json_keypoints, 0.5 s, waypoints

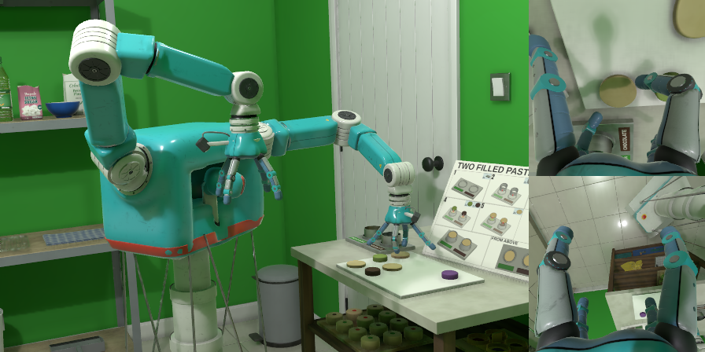R 353 -226 304, 0 0 -100, 0 100 0, 126, tips 0 -73 123, 72 0 123, 0 72 123, -72 0 123. L 429 419 36, 0 1 -100, 10 -100 -1, 62, tips 0 38 118, 92 0 112, 0 -38 118, -92 0 112. Base. Camera 1106 -1320 531, -54 83 -14, 84 54 -5
{"right": {"points": [353.4, -226.0, 423.6, 353.2, -299.0, 303.6, 353.3, -152.9, 303.6], "thumb": [0.0, -72.6, 123.2], "index": [72.4, 0.0, 123.3], "middle": [0.0, 72.4, 123.3], "ring": [-72.4, 0.0, 123.3]}, "left": {"points": [429.0, 418.4, 155.7, 433.3, 378.2, 35.4, 425.1, 460.1, 35.9], "thumb": [0.0, 37.8, 117.8], "index": [92.1, 0.0, 112.2], "middle": [0.0, -37.9, 118.2], "ring": [-92.3, 0.0, 111.9]}, "base": [0.0, 0.0, 0.000]}

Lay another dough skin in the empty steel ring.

{"right": {"points": [353.5, -225.9, 423.5, 353.4, -298.9, 303.5, 353.4, -152.8, 303.5]}, "left": {"points": [429.1, 418.2, 134.1, 433.5, 378.4, 13.8, 425.4, 459.6, 14.4], "index": [95.2, 0.0, 109.0], "middle": [0.0, -38.0, 118.6], "ring": [-95.7, 0.0, 108.6]}, "base": [-0.1, 0.0, 0.000]}
